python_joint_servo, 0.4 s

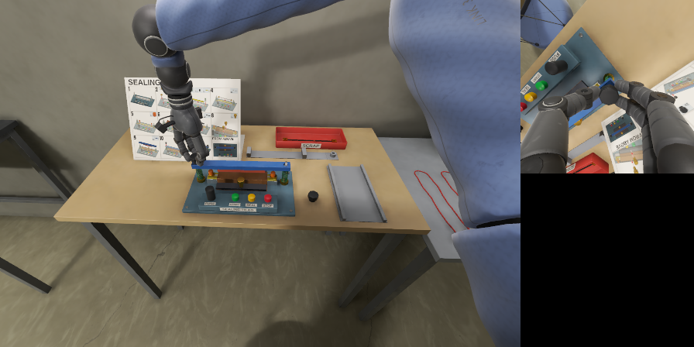R joints 116 4 -109 96 -70 24 142, 704 159 118, -1 0 -100, 77 64 -1, 22, tips 0 -22 176, 15 22 178, -15 23 178. Torso joints 603. Base. Head -4 43. Camera 139 -8 573, 72 -5 -69, -7 -100 0
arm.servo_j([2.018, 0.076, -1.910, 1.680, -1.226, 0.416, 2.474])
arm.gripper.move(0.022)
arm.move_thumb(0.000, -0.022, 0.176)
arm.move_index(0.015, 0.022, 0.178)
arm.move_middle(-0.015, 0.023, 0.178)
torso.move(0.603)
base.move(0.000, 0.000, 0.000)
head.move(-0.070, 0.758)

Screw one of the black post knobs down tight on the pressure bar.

arm.servo_j([2.019, 0.076, -1.910, 1.681, -1.224, 0.416, 2.471])
arm.gripper.move(0.032)
arm.move_thumb(0.000, -0.028, 0.177)
arm.move_index(0.015, 0.027, 0.178)
arm.move_middle(-0.015, 0.029, 0.178)
